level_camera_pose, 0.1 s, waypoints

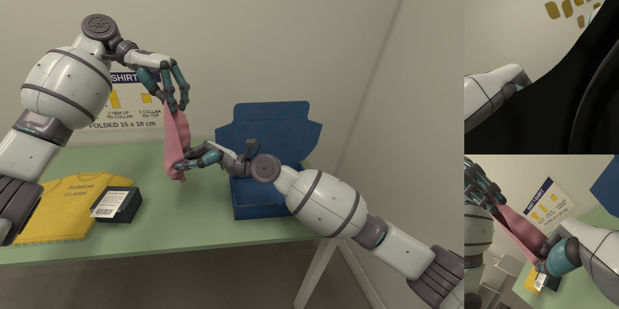R -152 362 472, -93 13 -33, -34 0 94, 0, tips 22 48 154, 31 63 155, 5 57 152. L -152 201 515, 38 90 -21, -88 42 22, 0, tips 13 -51 151, 30 -54 152, 6 -66 156. Base. Head -5 35. Camera 1381, 0 57 82, 100 0 0
R462590368407513467466500594000t500500500i500500500m500500500 L462550379538590479412542522000t500500500i500500500m500500500 B500500500 E500500

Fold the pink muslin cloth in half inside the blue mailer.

R464590369407514467467501594000t504533485i497478490m502494496 L462551379539590481411542517000t512475490i498513494m501514493 B500501500 E498501
